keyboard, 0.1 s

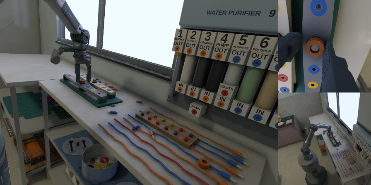R -311 287 894, 0 100 0, -81 0 -59, 45. Base. Camera 1197, 5 33 94, 99 -15 0

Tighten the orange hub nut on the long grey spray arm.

> d3 s2 q11
